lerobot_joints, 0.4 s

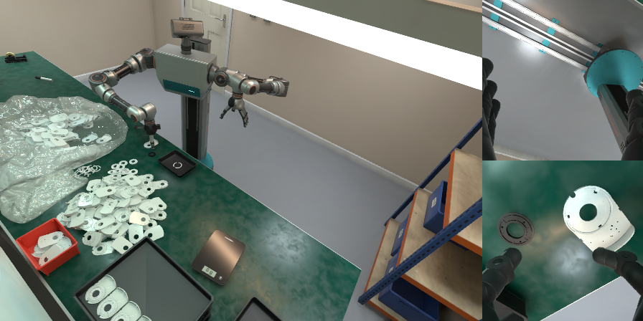R joints 80 22 -96 96 -98 81 43, 467 -45 802, -3 1 -100, -85 -52 2, 70, tips 0 -52 145, 23 103 129, 0 36 138, -23 102 130. L joints 5 94 14 122 -77 104 -56, 344 427 1040, 0 0 -100, 0 -100 0, 126, tips 0 76 145, 23 -74 147, 0 -74 147, -23 -74 147. Torso joints 635. Base. Camera 1559 676 1833, -74 -10 -66, -25 96 14
{"right_j1.pos": 80.4, "right_j2.pos": 21.7, "right_j3.pos": -96.3, "right_j4.pos": 95.6, "right_j5.pos": -98.4, "right_j6.pos": 81.2, "right_j7.pos": 43.4, "right_grip.pos": 56, "right_thumb_x.pos": 0.0, "right_thumb_y.pos": -51.7, "right_thumb_z.pos": 145.5, "right_index_x.pos": 23.0, "right_index_y.pos": 102.6, "right_index_z.pos": 129.2, "right_middle_x.pos": 0.0, "right_middle_y.pos": 36.4, "right_middle_z.pos": 138.1, "right_ring_x.pos": -23.0, "right_ring_y.pos": 102.0, "right_ring_z.pos": 129.5, "left_j1.pos": 4.6, "left_j2.pos": 93.6, "left_j3.pos": 14.3, "left_j4.pos": 121.7, "left_j5.pos": -76.8, "left_j6.pos": 104.1, "left_j7.pos": -56.4, "left_grip.pos": 100, "left_thumb_x.pos": 0.0, "left_thumb_y.pos": 75.7, "left_thumb_z.pos": 144.9, "left_index_x.pos": 23.0, "left_index_y.pos": -74.1, "left_index_z.pos": 146.5, "left_middle_x.pos": 0.0, "left_middle_y.pos": -74.1, "left_middle_z.pos": 146.5, "left_ring_x.pos": -23.0, "left_ring_y.pos": -74.1, "left_ring_z.pos": 146.5, "t1.pos": 634.8, "forward.pos": 0.0, "left.pos": 0.0, "turn_left.pos": 0.0}

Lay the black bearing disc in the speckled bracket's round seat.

{"right_j1.pos": 81.1, "right_j2.pos": 19.5, "right_j3.pos": -96.8, "right_j4.pos": 89.4, "right_j5.pos": -97.7, "right_j6.pos": 80.1, "right_j7.pos": 16.0, "right_grip.pos": 42, "right_thumb_x.pos": 0.0, "right_thumb_y.pos": -36.6, "right_thumb_z.pos": 132.3, "right_index_x.pos": 23.0, "right_index_y.pos": 102.0, "right_index_z.pos": 129.7, "right_middle_x.pos": 0.0, "right_middle_y.pos": 33.5, "right_middle_z.pos": 132.6, "right_ring_x.pos": -23.0, "right_ring_y.pos": 102.3, "right_ring_z.pos": 129.3, "left_j1.pos": 4.6, "left_j2.pos": 93.6, "left_j3.pos": 14.3, "left_j4.pos": 121.7, "left_j5.pos": -76.7, "left_j6.pos": 104.0, "left_j7.pos": -56.4, "left_grip.pos": 100, "left_thumb_x.pos": 0.0, "left_thumb_y.pos": 75.8, "left_thumb_z.pos": 144.9, "left_index_x.pos": 23.0, "left_index_y.pos": -74.1, "left_index_z.pos": 146.5, "left_middle_x.pos": 0.0, "left_middle_y.pos": -74.1, "left_middle_z.pos": 146.5, "left_ring_x.pos": -23.0, "left_ring_y.pos": -74.1, "left_ring_z.pos": 146.5, "t1.pos": 634.8, "forward.pos": 0.0, "left.pos": 0.2, "turn_left.pos": 0.0}
